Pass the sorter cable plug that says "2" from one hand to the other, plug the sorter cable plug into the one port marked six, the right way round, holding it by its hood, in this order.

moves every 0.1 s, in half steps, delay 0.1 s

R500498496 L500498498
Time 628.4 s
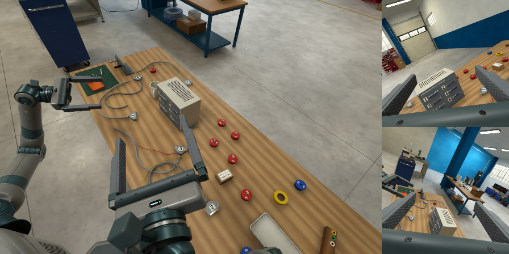C550 R478571311475507597592472526128e548631251 L404627403598507520518526405128e306697367

R500496496 L500494498
R500488496e500494502 L500488498e502490500
R500476496e500482502 L500476496e502478500
R498462496e500468502 L500462496e502464500
R498450496e500456502 L500448496e502452502
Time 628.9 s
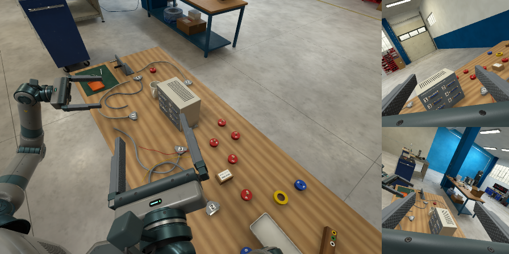C550 R478570311475507597592472526128e547630251 L404626403598507520518525405128e306696368

R498438496e498444502 L500436496e502440504
R500430498e498438502 L500430498e504434506
R500432498e500440502 L498432498e504436504
R500434498e500440502 L498432498e504436504
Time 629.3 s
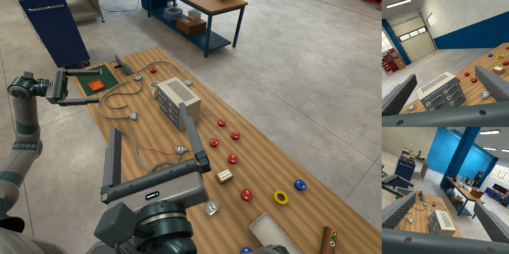C550 R477561311475507597592472526128e547621251 L404617403598507520518525405128e306688368

R500436496e500444502 L500434496e502438502
R500440496e500446502 L500438496e502442500
R500440496e500446502 L500440496e502442500
R500442496e502448502 L500442498e502444500
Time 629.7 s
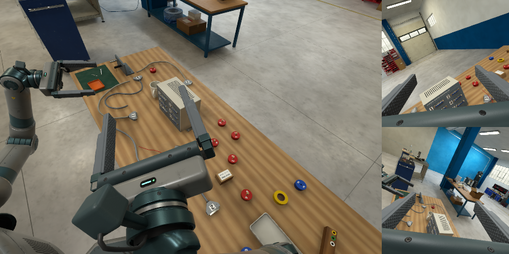C550 R477552311475507597592472526128e547612251 L404607403598507520518525405128e306678368

R500440496e500446502 L500438498e502442500
R500438496e500444502 L500436498e502440502
R500440496e500446500 L500438496e502442500
R500438496e500446500 L500438496e502442500
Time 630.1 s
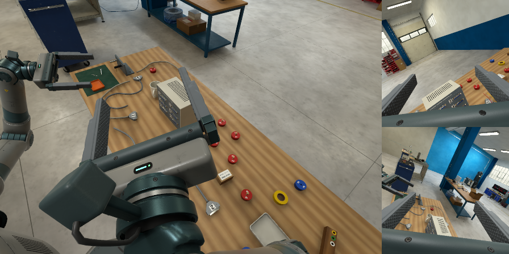C550 R478543311475507597592472526128e547603251 L404599403598507520518525405128e306669368

R500440496e500446500 L500440496e502442500
R500442496e502448502 L500442496e502444500
R500440496e500446502 L500440496e504444500
R500440496e500446502 L500440496e504442500
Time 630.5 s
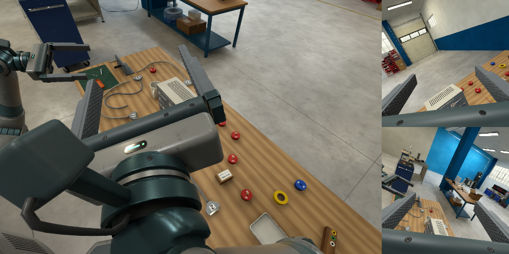C550 R478534311475507597592472526128e547594251 L404590403598507520518525405128e306660368

R500440496e500446502 L500438498e504442500
R498438496e500444502 L500438498e502440500
R498438496e500444502 L500438498e502440500
R498442496e502448500 L500442496e502444498
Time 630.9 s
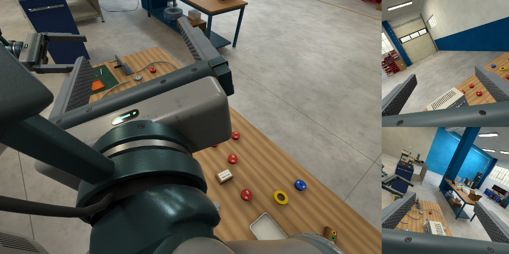C550 R478525311475507597592472526128e547585251 L404581403598507520518525405128e306651368

R500452496e504456500 L498450496e502452496
R500466496e504470500 L498464496e502466496
R500478496e502482500 L500478496
R500488498
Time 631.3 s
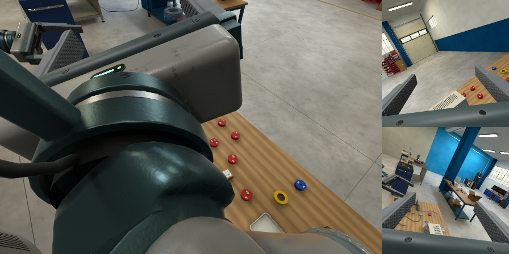C550 R477517311475507597592472526128e547577251 L404573403598507520518525405128e306643368

hold
hold
hold
hold
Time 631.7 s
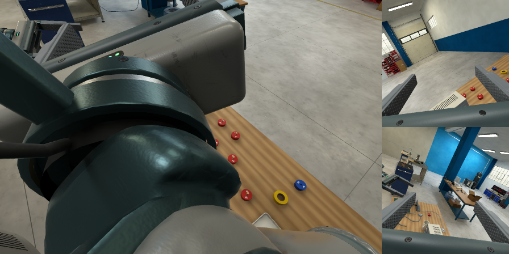C550 R477516311475507597592472526128e548576251 L404572403598507520518525405128e306642367

R508524494498498500464 L516510484500504502462
R516552494494498500500 L535524473500510506500
R528592495492496500500 L561546457500516510500
R538618495488496500500 L579560446500520512500
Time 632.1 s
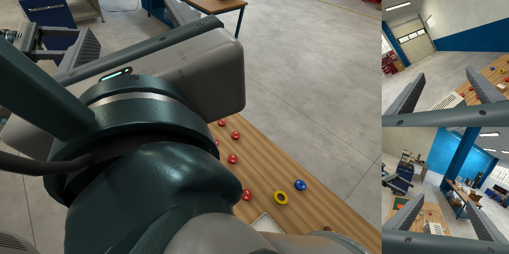C550 R478520311475509596592472527092e548578250 L407574401598508518515526405090e307643367

R542634495486494500500 L592568436500522514500
R542642493484494500500 L596572432500524514500
R540644493484494500500e511640442 L596574430500524514500e560528509
R540646493484494500500 L594574432500524514500e566526510
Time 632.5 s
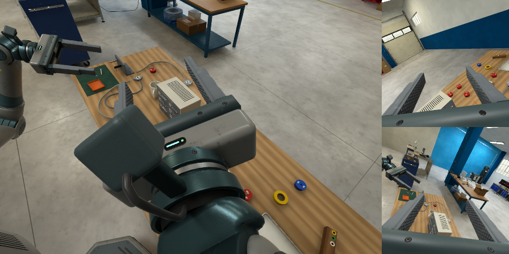C550 R485540311472515595591474531092e552596243 L420585393599516507502526403090e312645368

R540646495484494500500 L594576432500524514500e570528508
R542646495484494500500 L594576432500524514500
R542646495484494500500 L594576432500524516500
R540646493484494500500 L592576432500524516500
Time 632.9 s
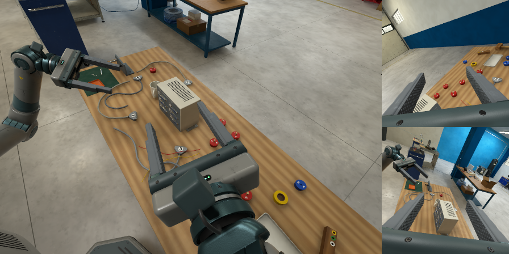C550 R491563310469522592590477536092e552617233 L435597383597523494488525404090e322650369

R540646493484496500500 L592574432500526514500
R540646495484494500500e460622425 L592574432498526514500
R540646495484494500500e454616429 L592576434498524514500
R540646495484494500500e448608433 L592576434500524516500
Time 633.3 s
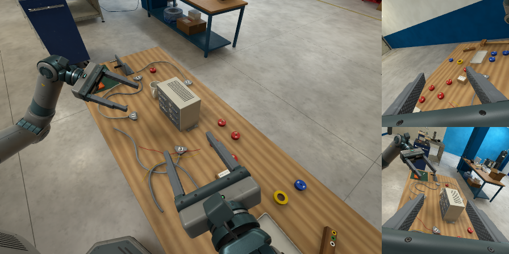C550 R498585310466530589589480541092e548637221 L449608373594530481474523406090e333653370

R540646495484496500500e446600433 L590576434500524514500
R540646495484496500500e444590435 L590574434500524514500
R540646495484496500500e444582437 L588576434500524514500
R540646495484494498500e443572441 L588576434500524516500
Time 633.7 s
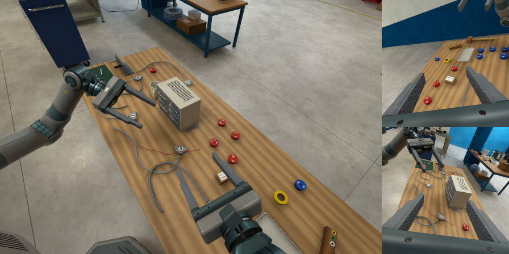C550 R504607309463536586588484545092e540653210 L463620363588537470460520410090e345656369

R540646495482494498500e447564445 L590576434500524516500
R540646495482494498500 L590574434500524516500
R540646495484496500500 L588574434500524514500
R540646495484496500500 L588574436500524514500
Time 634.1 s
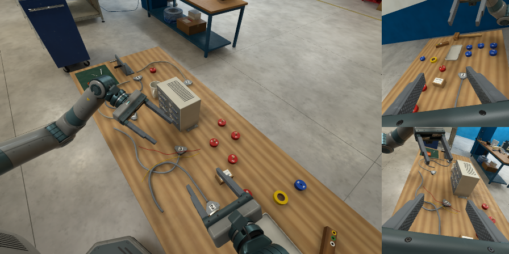C550 R511630309461543581586487549092e531664201 L477632353580544458448516416090e358658368

R540646493484496500500 L588574436500524514500e597504476
R540646493484494500500 L588574436500524514500e601502472
R540646493484494500500 L588574436500524514500
R540646495484494498500e470526487 L588574436500524514500
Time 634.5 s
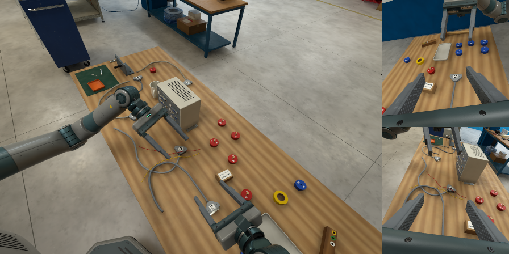C550 R517652308458549576585491552092e524670194 L491643343570549448436512424090e373658365

R540644495484496498500e474522493 L586574438500522514500
R538644495484496498500e478520499 L586574438500522514500
R538644495484496500500e482516504 L586574438500522514500
R538642495484494500500e488514510 L584572438502522514500
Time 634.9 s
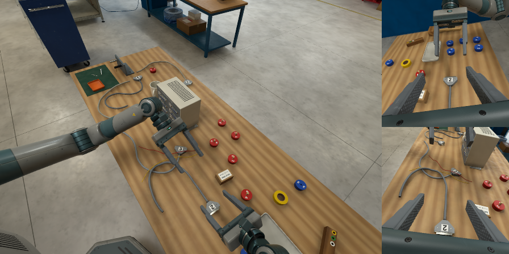C550 R524674308456555571583495555092e519674192 L505655334559553440426506433090e388657360

R534624495486496498500e492510514 L571562446502520512500
R526598495488496498500e496508514 L557550455502516510500
R514562496 L535530473
hold
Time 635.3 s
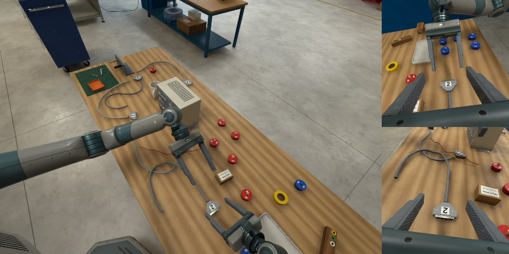C550 R529693307454560566582499558092e517676193 L516665326549557434419501441090e402654354

hold
L498498498500500500500
hold
hold
hold
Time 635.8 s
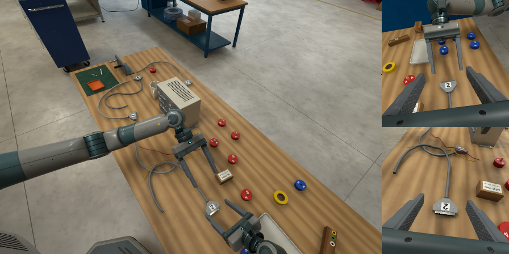C550 R530696307454561565581500558092e517677193 L517666325548557433419500442090e405653352

hold
L496496500
R496494498 L494494500
hold
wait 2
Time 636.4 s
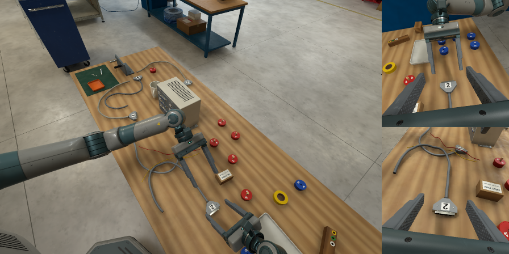C550 R530695307454561565582500558092e517676193 L517666325548557433419500442090e405653352

R496498500
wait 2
R498512502
R500530506498500500500
R500554510
R498570514
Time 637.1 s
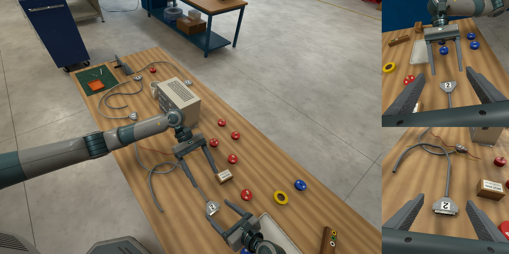C550 R530698307454561564582500558092e517677193 L517666325548557433419500442090e405653352

R494572516
R490564516
R490548512
R492534510500500498500
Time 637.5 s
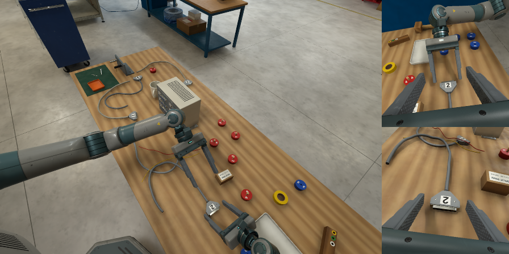C550 R529708310454561564581501558092e514679196 L517666325548557433419500442090e405653352

Re492510514
hold
R496502500
hold
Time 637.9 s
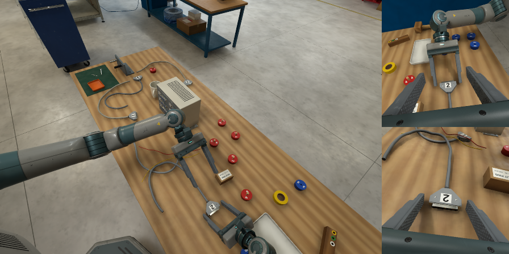C550 R529712311454562564581500558092e513681197 L517666325548557433419500442090e405653352

hold
hold
R498498500500500500460
R498498500500500500460
R498498500500500500460
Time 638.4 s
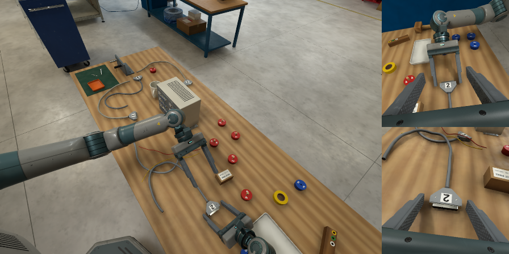C550 R529712311454562564581500558091e512681197 L517666325548557433419500442090e405653352

R498496500500500500490
R498494500500500500490
R498480500500500500490
R498460500
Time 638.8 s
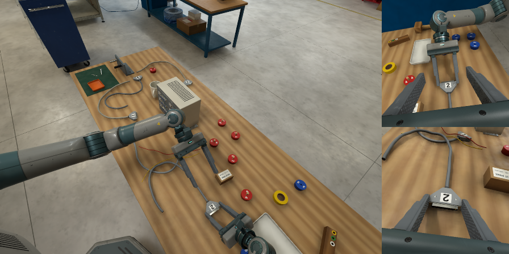C550 R529712311454562564581500558069e512681197 L517666325548557433419500442090e405653352

R498434500
R498414500500498500500
R498400500e532474509
R498394498e534472511
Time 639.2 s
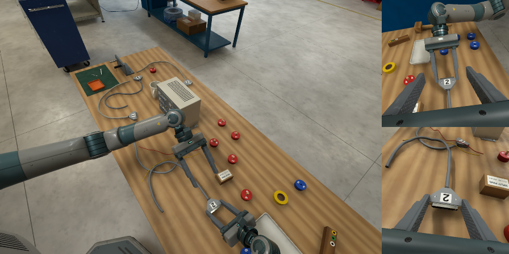C550 R529703311454562564581500558069e515679197 L517666325548557433419500442090e405653352

R496404500e530476513
R496422498e526480511
R498448500
hold
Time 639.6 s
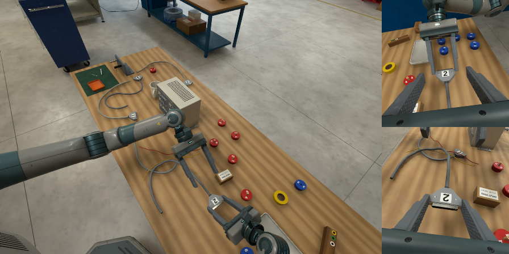C550 R529689311454562563581500559069e520675198 L517666325548557433419500442090e405653352

R496486500
hold
hold
hold
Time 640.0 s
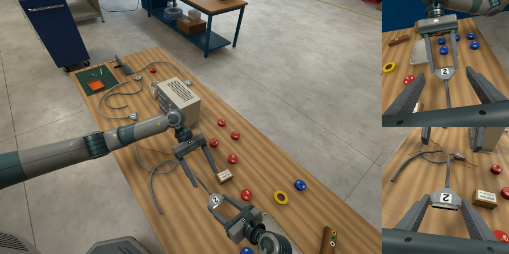C550 R529687311454562563581500559069e521674198 L517666325548557433419500442090e405653352

L502512492
L508530486
L517552476
L523568471
L527580465498500500500
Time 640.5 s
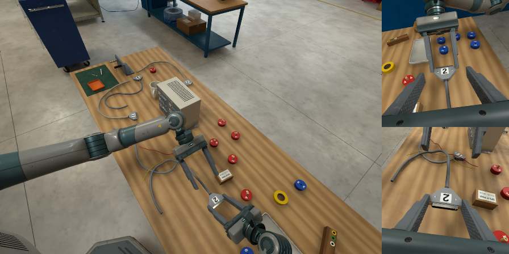C550 R529687311454562563581500559069e521674198 L518669323548557433419500442090e406654351

L529584463
L529584463498498500500
L529580463
L527564463
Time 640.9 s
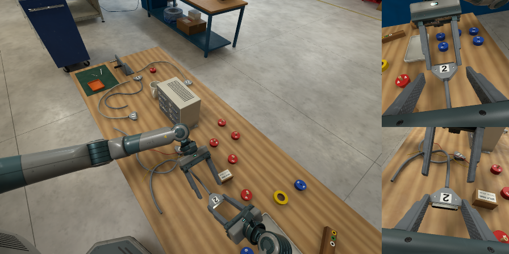C550 R529687311454562563581500559069e521674198 L523682318547557433418499442090e409658345

L523544467
L519526470
L513514478
L506506486
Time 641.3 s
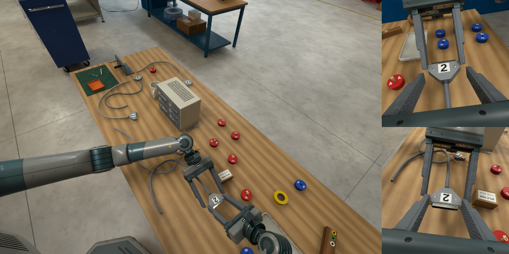C550 R529687311454562563581500559069e521674198 L527690313548556433419499442090e412660340

hold
hold
L498498498
hold
hold
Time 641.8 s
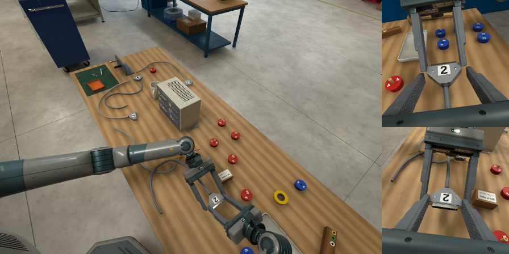C550 R529687311454562563581500559069e521674198 L528692311548557433419499441090e412660339

L498496498500500500460
L496496500500500500460
L496496500500500500460
L496498500500500500490
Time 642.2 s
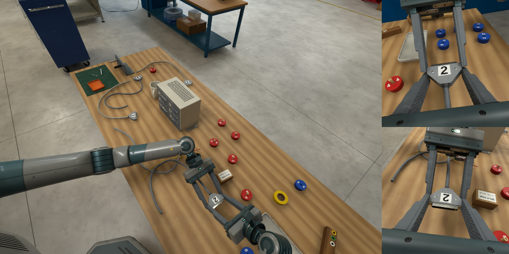C550 R529687311454562563581501559069e521674198 L529691311548557433419499441069e413660339

L496498500500500500490
L496498500500500500490
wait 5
R498496498500500500531
hold
hold
L498496498
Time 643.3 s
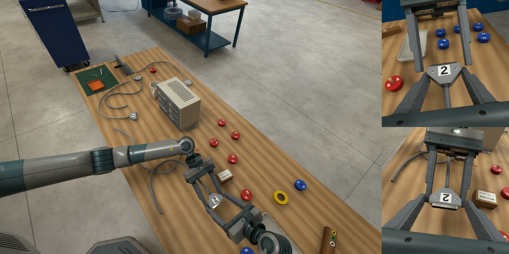C550 R529687311454562563581501559101e521674198 L528692311548557433419499441069e413660339

R504488492
R515472476
R533450463 L496482498502500500500
R553428451 L496456500506500502500e510484506
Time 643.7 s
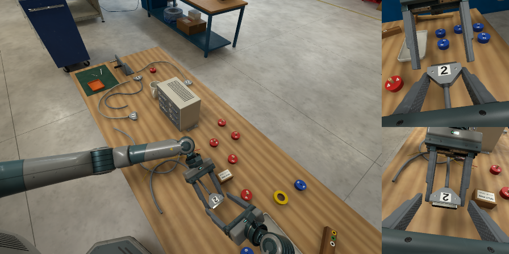C550 R530685309453562563581501559100e522674198 L529692311548556433419499441069e413660339

R571412454 L496422500510500506500
R587404462 L496390502516500510500
R599400474 L494368502518500512500
R602402483e561432534 L494354504520500514500
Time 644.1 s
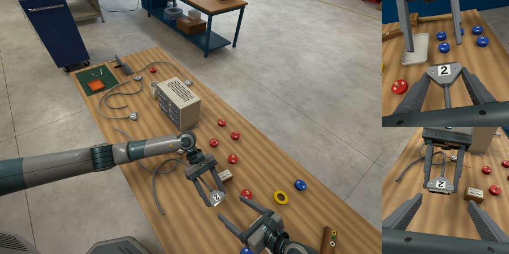C550 R541673303454562563581501559100e528666194 L528681311546561436419500441069e414657341

R604400487e559428541 L486352514520496514500
R604402487e557426545 L473356529520488514500
R604400487e557416543 L455376553516478514500
R604400489e561400534 L436404580512466512500
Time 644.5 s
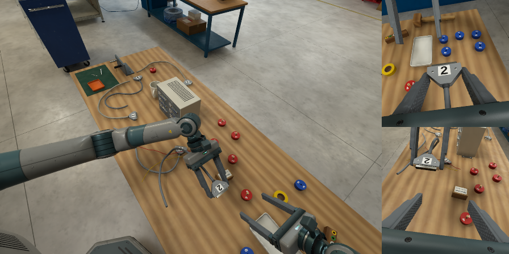C550 R558659300453562563581501559100e537655199 L527659314544571444421500438069e418643348

R596408488e555402529 L421436602508456508500
R580422490e545412523 L413466614504452506500
R558444491500502498500e532434517 L411486618502448502500
R534464495 L409498620500448502500e397532547
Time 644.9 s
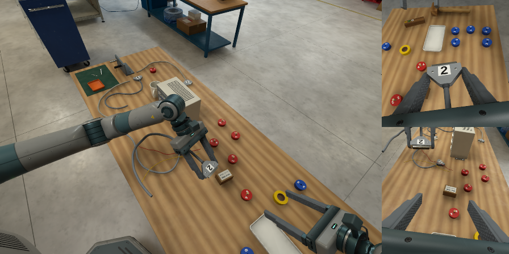C550 R572645299453562563581501559100e546641204 L516649329551575458437500423069e409639359

L407502622500448500500
L407504622500448502500
L405506624500448502500
L405506624500446502500
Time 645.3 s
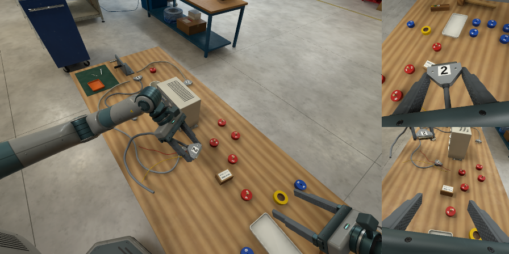C550 R576643298454562563581501559100e548636204 L503650348561575474460500408069e392644366

L405506624500446502500e403520524
L405504624500446500500
L403504624500446500500
L403504624500448502500
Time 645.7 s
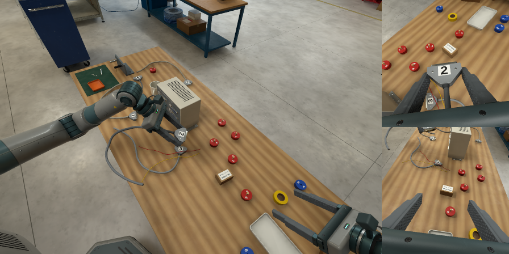C550 R576643298454562563581500559100e548636204 L489651367566575492488500401069e376647371

L401504624500446502500
L401506624500446502500
L399504624500446502500
L399506624500446502500e432504502
